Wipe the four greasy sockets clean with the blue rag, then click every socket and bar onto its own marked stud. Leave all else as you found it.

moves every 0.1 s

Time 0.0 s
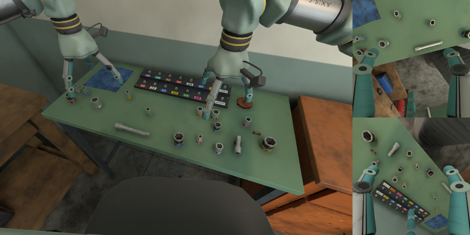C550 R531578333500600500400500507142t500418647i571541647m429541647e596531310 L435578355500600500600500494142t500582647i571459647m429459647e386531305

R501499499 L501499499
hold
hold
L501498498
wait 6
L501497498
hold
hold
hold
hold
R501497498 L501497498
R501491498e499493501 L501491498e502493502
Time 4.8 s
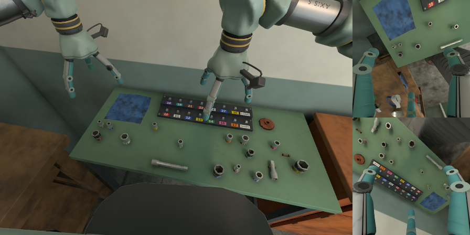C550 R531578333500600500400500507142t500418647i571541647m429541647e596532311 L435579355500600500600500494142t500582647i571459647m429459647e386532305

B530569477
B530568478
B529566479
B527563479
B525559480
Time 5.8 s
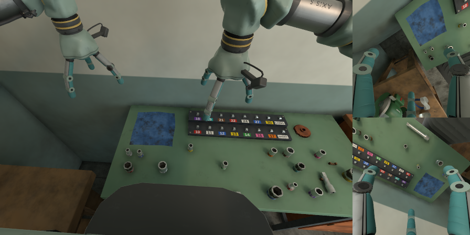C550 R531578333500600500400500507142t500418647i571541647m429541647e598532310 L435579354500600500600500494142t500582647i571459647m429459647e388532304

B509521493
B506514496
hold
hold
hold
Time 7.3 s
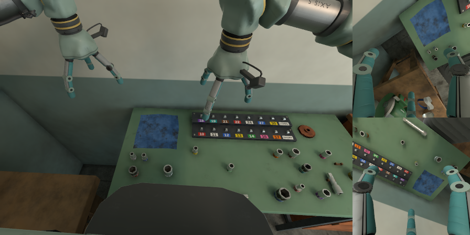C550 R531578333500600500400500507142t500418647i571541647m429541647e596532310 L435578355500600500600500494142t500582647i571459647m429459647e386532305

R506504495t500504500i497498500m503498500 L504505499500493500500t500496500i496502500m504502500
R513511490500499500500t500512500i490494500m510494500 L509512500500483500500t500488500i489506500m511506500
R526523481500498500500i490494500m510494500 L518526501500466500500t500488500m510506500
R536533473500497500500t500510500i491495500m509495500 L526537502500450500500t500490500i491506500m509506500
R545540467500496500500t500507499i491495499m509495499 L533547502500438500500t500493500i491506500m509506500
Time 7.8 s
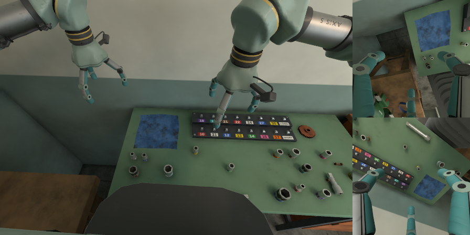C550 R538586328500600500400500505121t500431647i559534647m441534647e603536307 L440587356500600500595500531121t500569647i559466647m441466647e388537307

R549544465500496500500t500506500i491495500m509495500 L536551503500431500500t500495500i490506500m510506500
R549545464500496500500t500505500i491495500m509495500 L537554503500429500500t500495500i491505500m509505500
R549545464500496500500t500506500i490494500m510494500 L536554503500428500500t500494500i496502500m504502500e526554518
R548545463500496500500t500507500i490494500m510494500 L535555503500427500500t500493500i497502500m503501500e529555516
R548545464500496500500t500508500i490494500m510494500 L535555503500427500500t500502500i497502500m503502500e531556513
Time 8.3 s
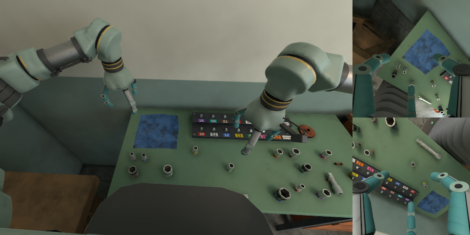C550 R558604314500600500400500499093t500441647i545526647m455526647e622549292 L454609357500600499527500596100t500559647i550471647m450471647e397556315

R548545464500496500500t500508500i491495500m509495500 L535555503500427500500t500495500i486508499m514508499e534557510
R548545464500496500500t500508500i496498500m504498500 L535555503501427501500t500497500i499500500m501500500e537557507
R548545464500496500500t500508500i496498500m504498500 L535555503501427501500t500495500i497501500m503501500e538555504
R548544464500496500500t500508500 L535555503500428500500i506496500m494496500e537543504
R548544464500496499500t500504500i493496499m507496499 L534553504500430500500e534530504
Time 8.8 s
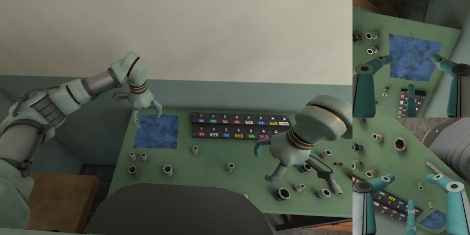C550 R577623300499600500400499493074t500453647i538522647m462522647e637557268 L468632359500600500433500574092t500557647i546473647m454473647e410578318

R548544464500496499500t500517497i476486493m524486493 L531550503500434500500e531519505
R546544464500496499500t500503499i496498499m504498499 L523541502501449500500e525512505
R544542466500497500500t500501500i505503501m495503501 L515531501501465500500m499500500e517508503
R534535473500497500500 L507518500501482500500e510504502
R522527482
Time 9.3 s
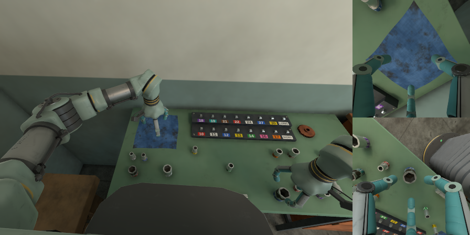C550 R595641287499600500401499488067t500458646i536521647m464521647e644558242 L476647361499600500403500525096t500556647i548472647m452472647e419583320

R510515491
hold
R500501499
hold
hold
L499498499
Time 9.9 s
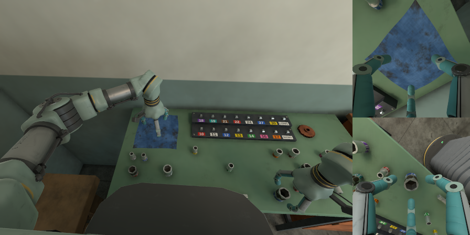C550 R596643286500600500401500488069t500457646i537521647m463521647e644558241 L476647361500600500403500525096t500556647i548472647m452472647e419583319

hold
hold
R498497499
hold
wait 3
R496506502t500507500i494496500m506496500 L499493499
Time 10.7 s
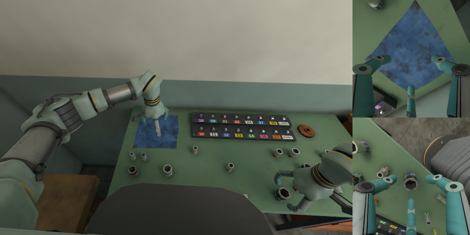C550 R596643286500600500401500488069t500457646i537521647m463521647e644558241 L476647361500600500403500525096t500556647i548472647m452472647e419583319

R494514504t500512500i490494500m510494500 L499485499
R494520504t500512500i490494500m510494500 L498472499
R496519502t500512500i489494500m511494500 L498466499
R498513500501500499500t500503499i495497498m505497498 L498485500
Rt500517494i478488490m522488490 L498511500500500499500
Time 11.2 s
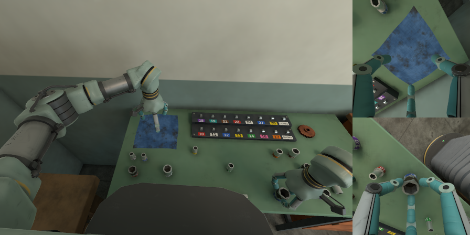C550 R595650287500600500401500488039t500472646i523513646m477513646e643561245 L476638361500600500403500525096t500556647i548472647m452472647e418578321

R499502499t500499500i496498500m504498500 L498528499
Rt500499500i502501501m498501501 L498527499
Rt500515494i483490491m518489491 L499516499
Rt500531483i465480474m535479474
Rt500538475i458476461m542475461
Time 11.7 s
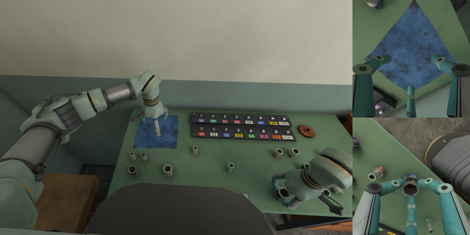C550 R595650287500600500401501488031t500475645i519511644m480512645e643562246 L476647361500600500403500524096t500556647i548472647m452472647e419583319

Rt500536476i460476463
Rt500536477
Ri461476464
Rt500535478
R499498499
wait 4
L498499499
L497499500
hold
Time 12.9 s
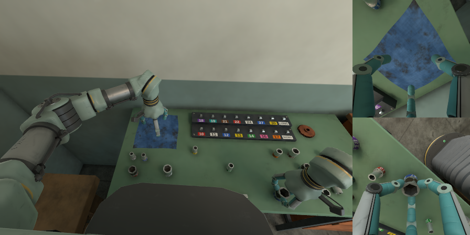C550 R595650287500600500401500488030t500476644i519512644m481512645e643562246 L476647361500600500403500524096t500556647i548472647m452472647e419583319

hold
L499498499
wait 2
L499493498
L499485498
L499471499
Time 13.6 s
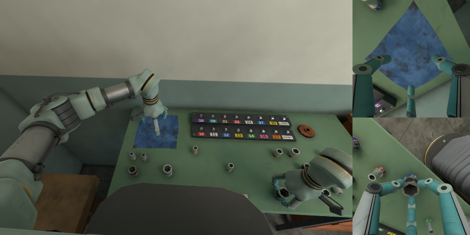C550 R595650287500600500401500488030t500476644i519512644m481512645e643562246 L475645361500600500403500525096t500556647i548472647m452472647e418583319

L500464499
L501483499500499500500
Rm540474461 L502510498
L501528498
L500527498
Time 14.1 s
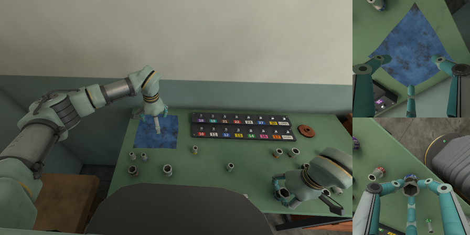C550 R595650287500600500401501488030t500476644i518512644m480512644e643562246 L476644361500600500403500524096t500556647i548472647m452472647e418581320

L500516499
hold
hold
L499499498
hold
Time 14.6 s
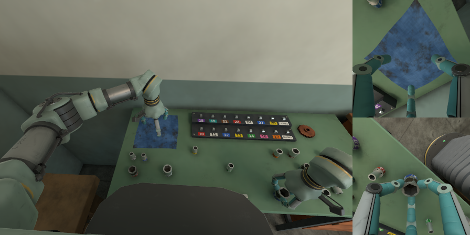C550 R595650287500600500401500488030t500476644i518512644m480512644e643562246 L477647361500600500403500524096t500556647i548472647m452472647e419583319

hold
L498508499t500495500i496503500m504502500
L498517499
L498525499i496503500m504502500e506509498
L498525499t500497499i495502500m504503500e507508499
